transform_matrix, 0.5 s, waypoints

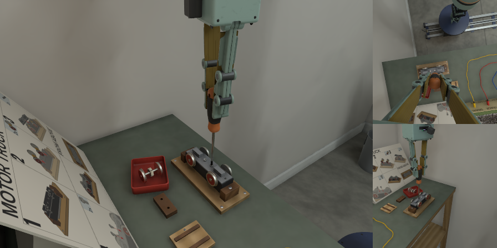R 656 -417 230, -2 0 -100, 29 96 0, 31. Camera 976 -64 477, -48 -69 -54, -82 57 0
matrix: -0.956 0.292 -0.024 0.656 0.292 0.956 0.003 -0.417 0.024 -0.004 -1.000 0.230; gripper: 0.031

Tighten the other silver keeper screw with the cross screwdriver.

matrix: -0.864 -0.504 -0.018 0.656 -0.503 0.864 -0.022 -0.417 0.026 -0.010 -1.000 0.231; gripper: 0.000
